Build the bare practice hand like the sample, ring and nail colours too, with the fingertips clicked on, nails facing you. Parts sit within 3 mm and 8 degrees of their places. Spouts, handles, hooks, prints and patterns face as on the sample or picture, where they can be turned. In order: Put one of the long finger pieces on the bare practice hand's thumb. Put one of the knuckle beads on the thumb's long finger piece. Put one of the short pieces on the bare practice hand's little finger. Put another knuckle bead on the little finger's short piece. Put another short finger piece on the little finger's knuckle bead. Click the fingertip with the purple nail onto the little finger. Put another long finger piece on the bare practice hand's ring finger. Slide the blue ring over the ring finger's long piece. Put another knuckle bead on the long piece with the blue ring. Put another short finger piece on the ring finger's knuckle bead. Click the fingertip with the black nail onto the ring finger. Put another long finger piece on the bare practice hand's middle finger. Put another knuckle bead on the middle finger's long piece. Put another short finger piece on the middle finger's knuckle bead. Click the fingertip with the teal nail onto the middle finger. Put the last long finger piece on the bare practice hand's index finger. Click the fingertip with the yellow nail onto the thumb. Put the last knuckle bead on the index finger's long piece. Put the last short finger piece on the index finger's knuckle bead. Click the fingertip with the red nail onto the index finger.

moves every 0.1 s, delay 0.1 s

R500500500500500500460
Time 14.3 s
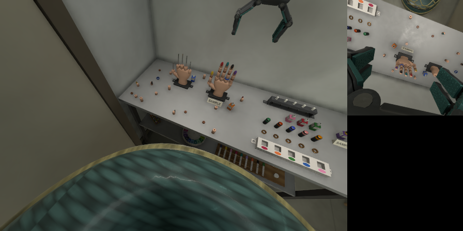C556 R566549365500600500408500540112e616467258

R499497497500500500460
R499494491500500500460
R497503483500500500460
R494520476500500500462
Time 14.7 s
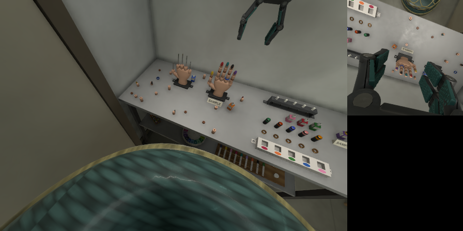C556 R566548362500600501408500540066e616466256

R493536474e507501492
R493544477e507504498
R493548480e505505503
R494550482e503505508
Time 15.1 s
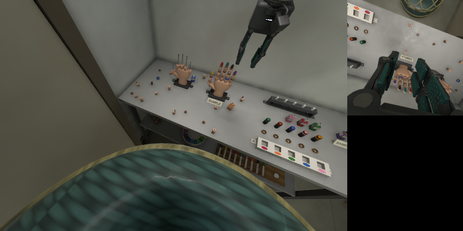C556 R563564352500600501408500540037e618466253

R494550484e501504512
R495551485e499505515
R495551486e497506518
R495551486e495506521
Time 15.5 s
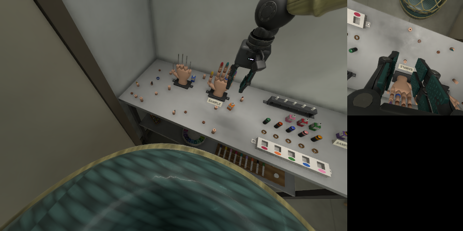C556 R561584346500600500408500540037e618468258

R495550487e493506524
R495550488e490507527
R495551489e487508530
R495552489e484510533
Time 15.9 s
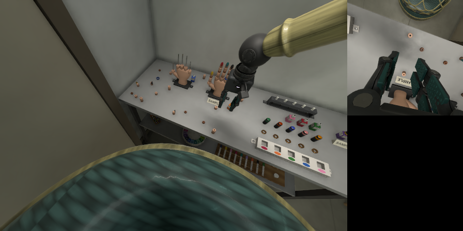C556 R558609340500600500408500540037e615471268

R496548491e482510533
R496543493500500500500e481510532
R498534496e484509527
R499523498e488507519
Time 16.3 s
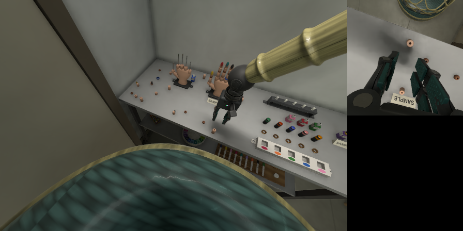C556 R557630336500600500408500540037e607475282

R500512499e493504510
R500504499e497502504
R500500500
hold
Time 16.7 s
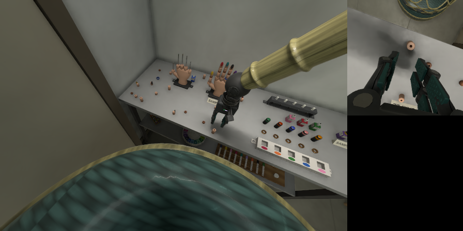C556 R557635336500600500408500540037e604477288

hold
R498503497
R496507493
R495512490
R494516488
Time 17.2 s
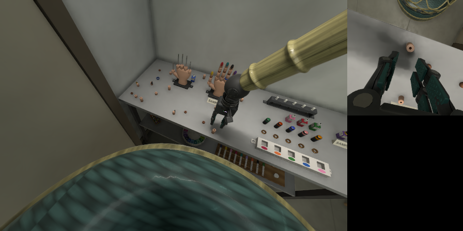C556 R556636334500600500408500540037e602477289

R494516490
R497513495e488504511
R499508498e495504507
R500504499e498502503
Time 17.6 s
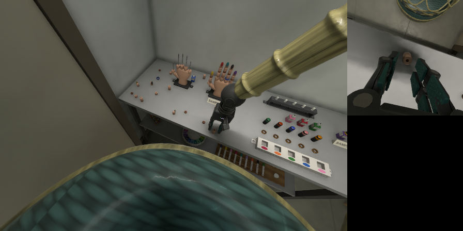C556 R554643331500600500408500540037e595478294

hold
hold
R500499500500500500464
hold
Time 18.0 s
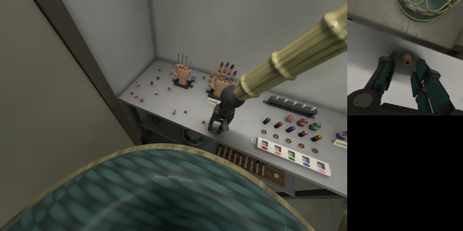C556 R554644330500600500408500540037e594478295

hold
hold
hold
R500495501
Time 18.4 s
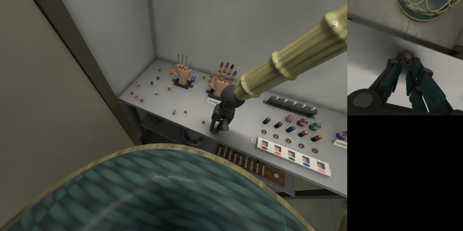C556 R554643330500600500408500540016e594478295

R499487501
R494478508500498500500
R487473520500494500500e518500489
R480473532499489500500e519508498
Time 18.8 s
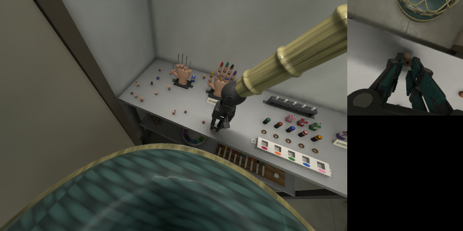C556 R553638332500600500408500539016e597476291

R477475540499484500500e515513507
R475476543500482500500e511515512
R474477544501481500500e507516515
R475478544501481501500
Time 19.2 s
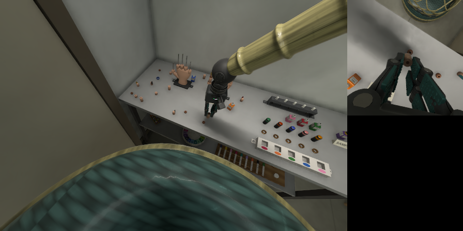C556 R543627348500600499402501518016e604481293

R475478544500481501500
R475478544500481500500
R474478544501481500500e492517521
R473477543501481500500e492518521
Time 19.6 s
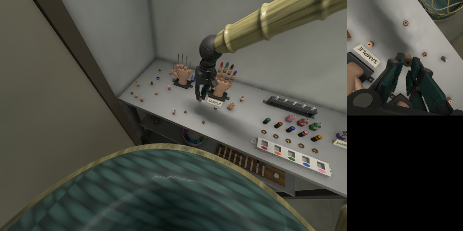C556 R534618364500600499400500493016e603488301

R474478543501481501500
R473478543500482501500
R473477543500482500500
R472477542501481500500e479517523
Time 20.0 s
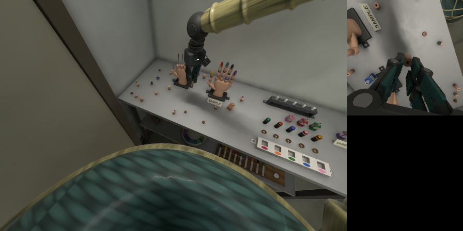C556 R521606385500600499407500462016e598496310

R473477541501481500500e479518522
R474476542501481500500e475517521
R474475542501482500500e472517521
R474474542501482500500e470518520
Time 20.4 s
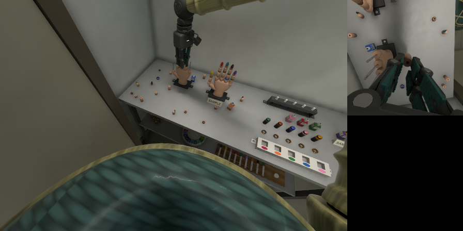C556 R509596404500600499422500437016e587503320

R476474542501481500500
R478480544501481500500
R480488546501482500500
R485504537501485500500
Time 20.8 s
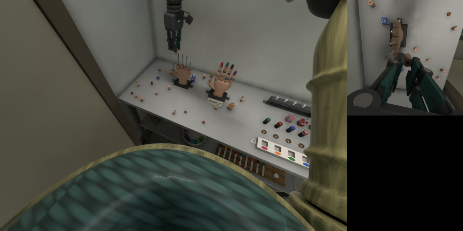C556 R499585422500600499443499418016e572512329

R492521521501490500500
R498526509502495500500e498517508
R501521503e504512505
R501512501
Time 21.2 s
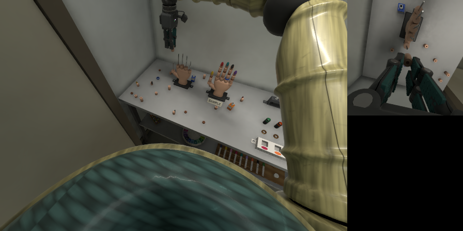C556 R495591433500600500457500410016e563522335

hold
hold
R500500499
hold
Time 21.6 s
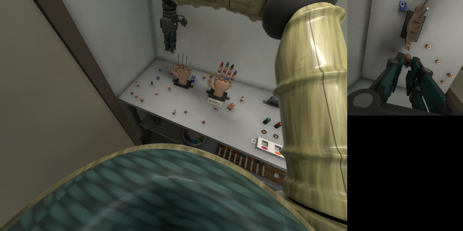C556 R495594433500600500457500410016e564524336

R500503498
R502507496500501500500
R502514496
R501520498499501500500
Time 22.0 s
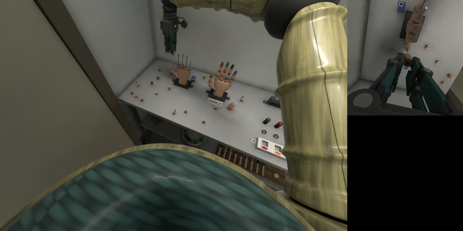C556 R495596432500600500456500410016e565524335

R500521499
R500517500
R500509499
hold
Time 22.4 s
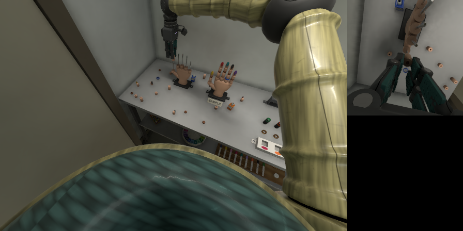C556 R496604432500600499456500410016e566526336

hold
R500500500
R500502500
R500504500
R500505500
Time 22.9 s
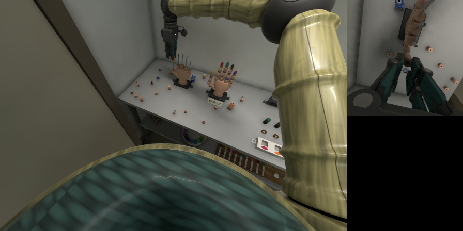C556 R496605432500600500456500410016e566527337

R500505500
R500505500
R500505500e503506502
R500504500e503504501
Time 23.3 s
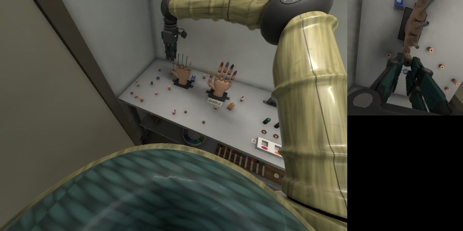C556 R495607432500600499456500410016e566528337

hold
hold
hold
R500507500
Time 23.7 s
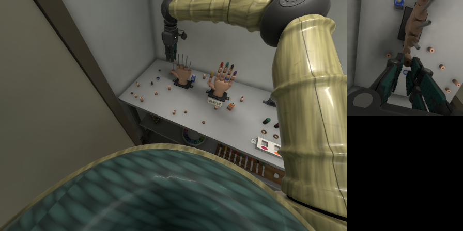C556 R496609432500600500456500410016e566529337

R500515500
R500522500
R500524500
R500520500501500500500
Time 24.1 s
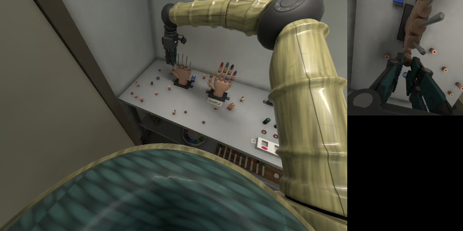C556 R495616432500600499456499410016e566531338

R500513500e503508502
R500506500
hold
hold
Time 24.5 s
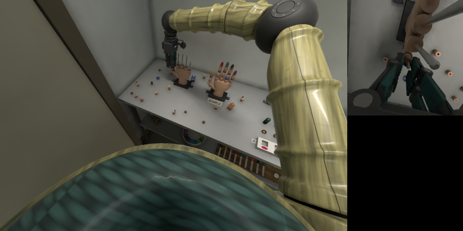C556 R495621432500600500455500410016e567535339

R500500500500500500516
hold
hold
hold
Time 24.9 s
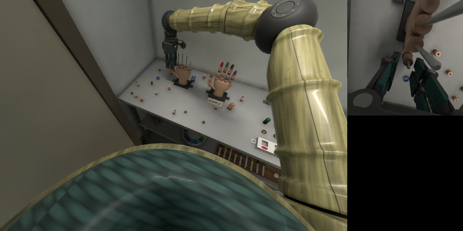C556 R495621432500600500455500410033e567535339

R500498499
R500491500
R500482500
R500472500
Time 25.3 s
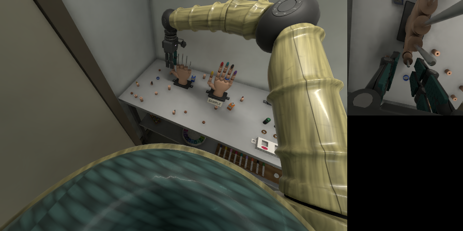C556 R495618432500600500455500410032e567534339

R500465499
R500462499e500485495
R500463499
R500464497
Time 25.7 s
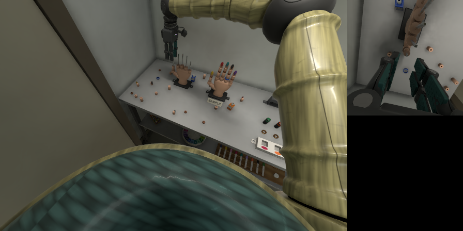C556 R496603432500600500455500410032e566527337

R499466491
R500473474e515476488
R503484458500500500503e529472482
R509496450e535473480
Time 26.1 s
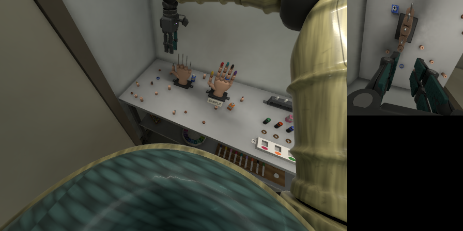C556 R496591424500600500455500410032e569518332

R513507449e537478480
R516517451e536484482
R519522453e534489483
R521525455e533492484
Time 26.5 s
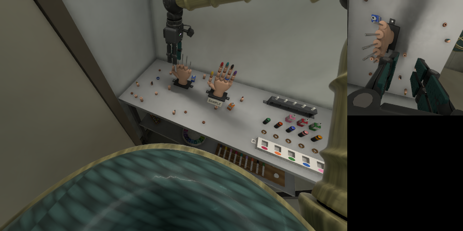C556 R501595403500600501456501410035e585508324

R522526457e531495485
R523528458e529497486
R523529460e527499486
R523529460e526499486
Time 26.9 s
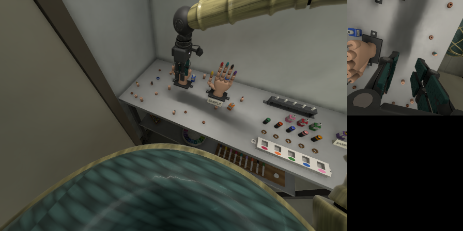C556 R511606384500600501456501410035e598504317

R524529460e525499486
R524527460e523500487
R524528460e522500487
R523528460e520501488
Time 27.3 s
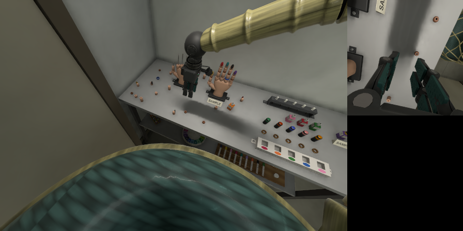C556 R522619367500600501456501410035e609504311

R521528460e518501489
R519528463e514503492
R515527469e510504495
R509523481e505506500
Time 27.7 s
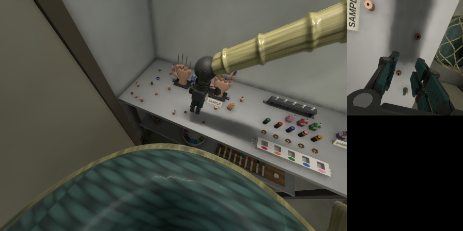C556 R530631351500600501456500410035e617504306

R504517491e501506504
R501509497
hold
hold
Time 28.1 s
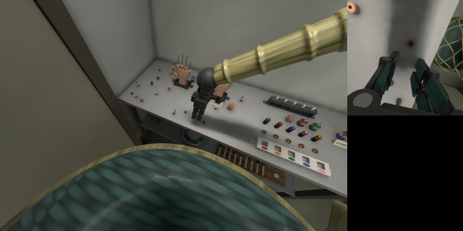C556 R532637347500600500456500410035e619506306

R500499500
R501500500
R504505497
R508511495
R512516493
